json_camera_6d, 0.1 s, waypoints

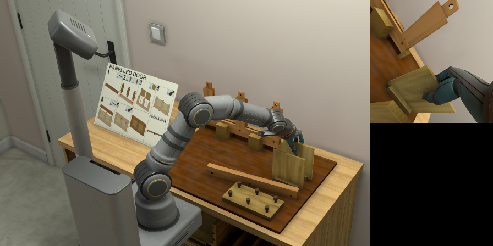R 406 100 1920, 29 86 42, 59 -51 63, 4, tips 13 29 105, 21 45 106, 5 47 106. Base. Camera 1269, -6 -84 -54
{"arm": {"position": [0.406, 0.100, 1.920], "rotation": [-0.756, -0.066, 0.651, 0.588, -0.506, 0.631], "gripper": 0.004, "thumb": [0.013, 0.029, 0.105], "index": [0.021, 0.045, 0.106], "middle": [0.005, 0.047, 0.106]}, "base": [0.000, 0.000, 0.000]}

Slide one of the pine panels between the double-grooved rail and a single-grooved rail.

{"arm": {"position": [0.374, 0.014, 1.900], "rotation": [-0.812, -0.105, 0.574, 0.539, -0.510, 0.670], "gripper": 0.000, "thumb": [0.014, 0.043, 0.100], "index": [0.019, 0.041, 0.103], "middle": [0.005, 0.041, 0.102]}, "base": [0.000, 0.000, 0.000]}
